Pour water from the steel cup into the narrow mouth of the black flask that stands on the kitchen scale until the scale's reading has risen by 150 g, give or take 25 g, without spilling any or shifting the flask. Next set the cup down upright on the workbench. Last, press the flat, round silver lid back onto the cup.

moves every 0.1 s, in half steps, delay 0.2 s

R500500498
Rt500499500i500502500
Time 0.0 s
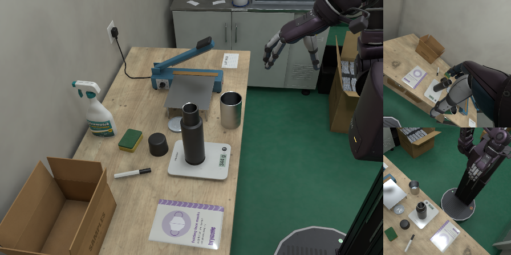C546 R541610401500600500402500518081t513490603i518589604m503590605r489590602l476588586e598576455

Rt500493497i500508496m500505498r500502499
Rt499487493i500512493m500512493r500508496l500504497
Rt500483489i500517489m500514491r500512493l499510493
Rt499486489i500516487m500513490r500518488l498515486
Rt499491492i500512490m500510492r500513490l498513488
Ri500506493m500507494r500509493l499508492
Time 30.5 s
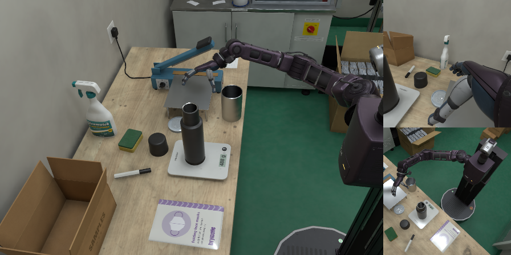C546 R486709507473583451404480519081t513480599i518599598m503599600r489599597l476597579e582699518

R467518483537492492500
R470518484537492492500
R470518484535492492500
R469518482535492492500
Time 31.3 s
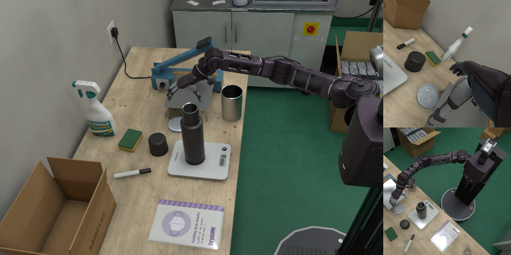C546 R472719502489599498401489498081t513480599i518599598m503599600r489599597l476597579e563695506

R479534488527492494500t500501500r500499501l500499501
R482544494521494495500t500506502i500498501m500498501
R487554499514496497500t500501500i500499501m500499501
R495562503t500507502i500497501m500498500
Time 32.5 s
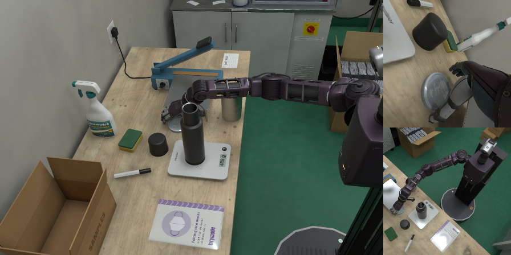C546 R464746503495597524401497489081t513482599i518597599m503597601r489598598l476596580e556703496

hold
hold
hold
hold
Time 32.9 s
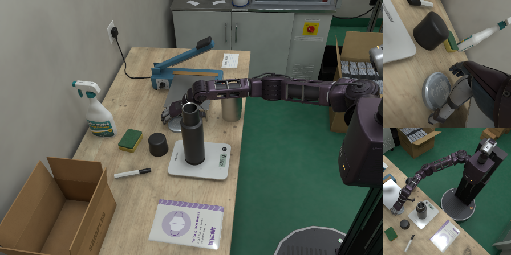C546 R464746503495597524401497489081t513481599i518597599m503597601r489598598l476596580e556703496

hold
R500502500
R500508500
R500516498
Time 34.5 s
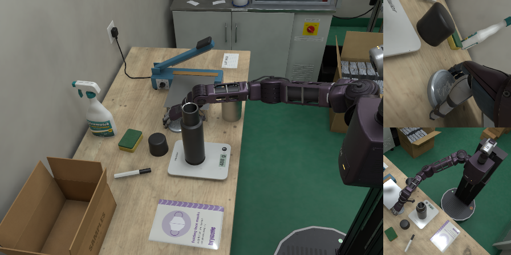C546 R464751503496597524401498490081t512489603i518588604m503588605r490585602l476586587e555705494

Rt501524505i500492503m500497501
Rt501525504i500488503m500494501
Rt501524504i500486504m500492501r500499500l500499501
hold
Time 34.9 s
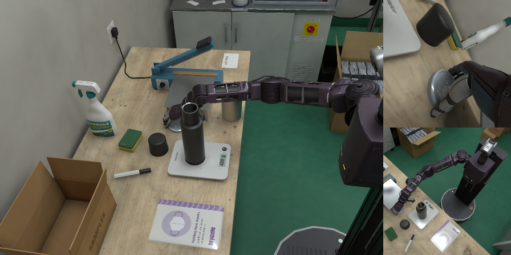C546 R464751503496597524401498490081t512491604i518589604m503589605r489584602l477584588e555705494

Ri499485504
hold
hold
R502498498
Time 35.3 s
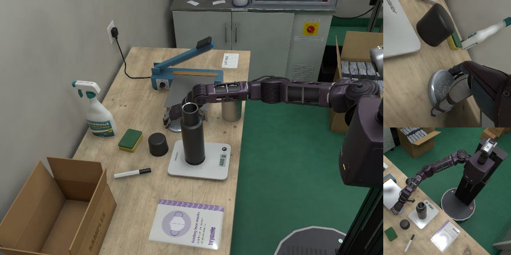C546 R464751503496597524401498490081t512491604i518589604m503588606r490584602l477583588e555705494

R501490496e502490508
R503476485
R506460474
R515446468500498500500
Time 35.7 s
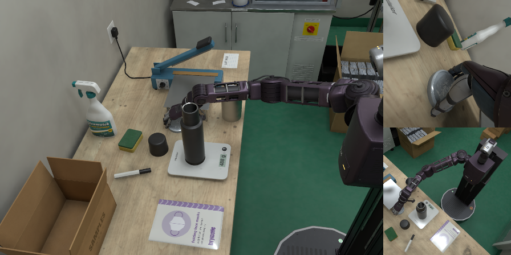C546 R464749502496597524401498490081t512491604i518588605m503588606r490583602l477583588e556704495

R522434469
R528422477502498498500
R534412488
R540406497499498496500
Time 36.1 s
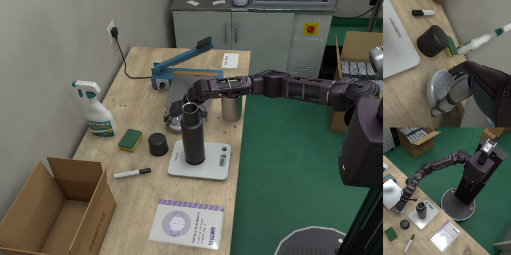C546 R467738497495597524401498489081t512491604i518588605m503588606r490583602l477583588e559700500

R546406504499498496500e524448536
R554418512500496498500e539442545
R566434520e555442551
R580458529e570454554
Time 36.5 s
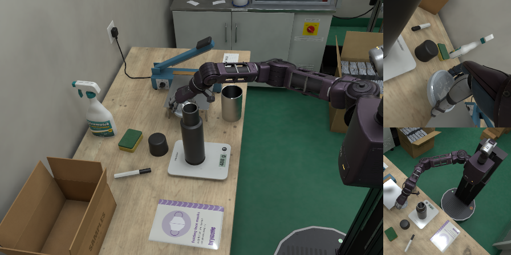C546 R478717498496597525401500487081t512491604i518588605m503588606r490583602l477583588e565690509

R590474535500498500500
R597482538498496500500
R597488538
R592492535498498500500
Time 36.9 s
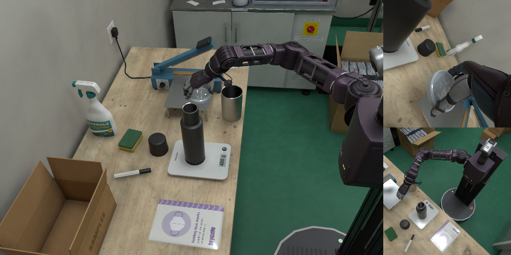C546 R493710504495597525401499485081t512491604i518588605m503588606r489583602l477583588e582684520

R587496530
R572500521500498500500
R556504514
R539506508
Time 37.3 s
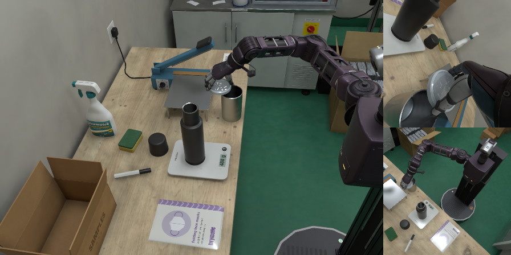C546 R513709512494597524401498484081t512491604i518588605m503588606r489583602l477583588e601683526

R523504503
R510506500
R502508498
R500506498
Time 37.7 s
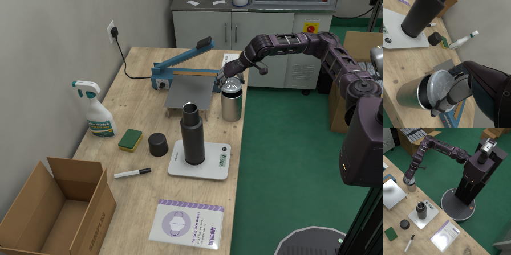C546 R520710514494597524401498483081t512491604i518588605m503588606r489583602l477583588e608682527

R500504498
hold
hold
hold
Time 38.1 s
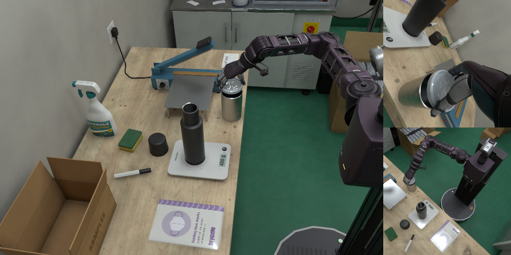C546 R520712514494597524401498483081t512491604i518588605m503588606r489583602l477583588e608683527

hold
R500500498
hold
R499500496
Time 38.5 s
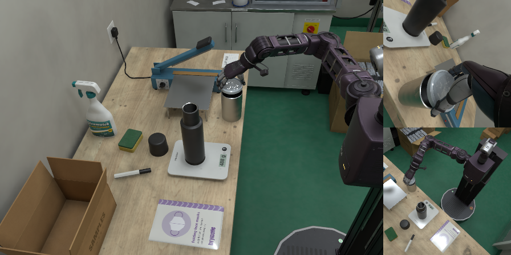C546 R520712514494597524401498483081t512491604i518588605m503588606r489583602l477583588e608683527

hold
hold
Ri499486503m502493500
hold
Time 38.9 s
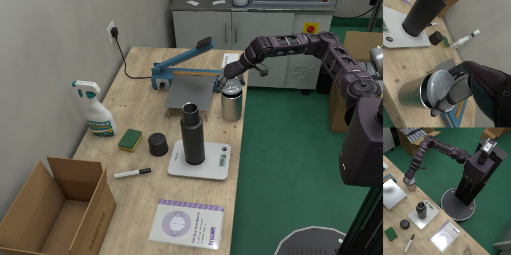C546 R520712514494597524401498483081t512491604i518588605m503588606r489583602l477583588e607683527

R501504496498500500500
R503510493497500503500
R503514493495500503500
R505518493
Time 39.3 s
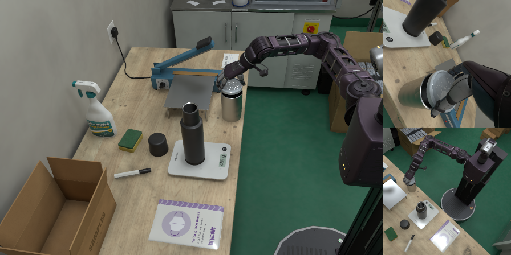C546 R520713513494597523401498483081t512490603i518587605m504587606r490583602l477583588e608683527

R503518495498500500500
R501518496498500500500
R499518496
R499520496
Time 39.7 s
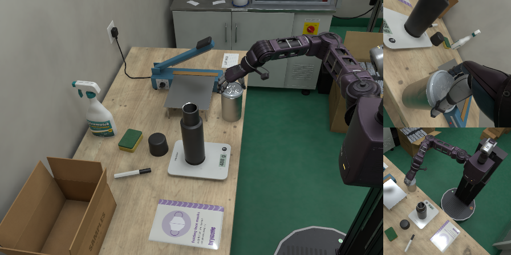C546 R520717512493598520401496483081t512490603i518587605m504587606r490583602l477583588e610683527

R500524498
R500524498t506525504i499487503m500494501
R500524500t504526504i500488503r500497501
R500524500
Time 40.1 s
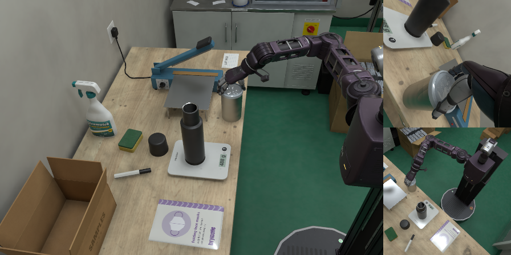C546 R520718512492598520401495484081t508490603i517587605m504587605r489583602l477583588e610684527

hold
hold
R498512500
R500502500
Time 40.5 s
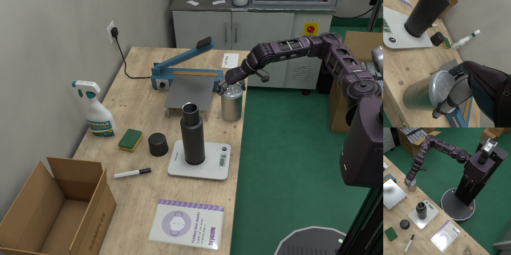C546 R520718512491597520401494484081t508491603i516588604m503587606r489583602l477583588e610684527

R498498500
R500494498
R499492496t501525503
R499490496
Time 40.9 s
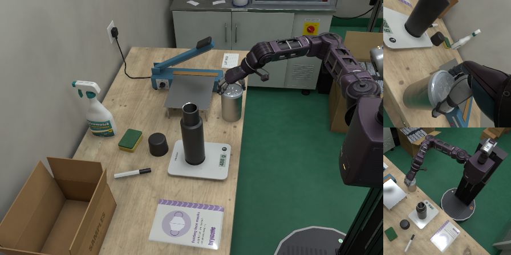C546 R520717512493598520401496484081t510491603i518588605m504587606r489582602l477583588e610684527

hold
R502494498t498525503i499487503
hold
hold
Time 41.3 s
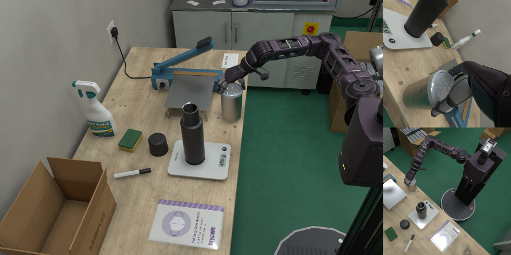C546 R520716512493598520401496484081t511491604i518588605m504588606r489582603l477583588e609683527

hold
hold
hold
hold
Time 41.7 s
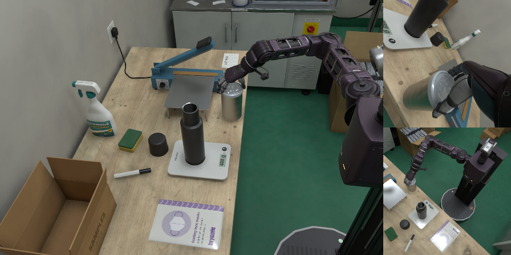C546 R520716512493598520401496484081t508491603i518587605m504587606r489581603l477583588e609683527

hold
hold
hold
hold
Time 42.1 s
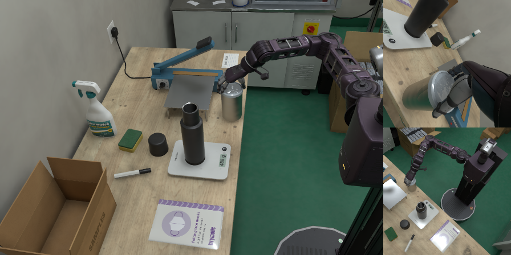C546 R520716512493598520401496484081t508491603i518587605m504587606r489581603l477583588e609683527

R502502498
R502506498
R500506498
R499506496t501519503i499492502m500495500r501499500
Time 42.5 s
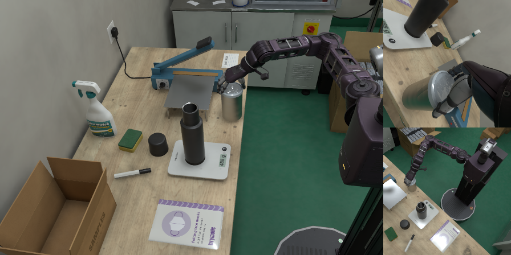C546 R520717512493598520401496484081t508491603i518587605m504587606r489581603l477583588e610683527

Rt501506502i500497501m500498500r501500500
Rt501499500i500501500m500501500r500501500l500501500
Rt501498499i500504499m500504499r500503500l500503499
Rt501497499i500506498m500506498r500503500l500504498
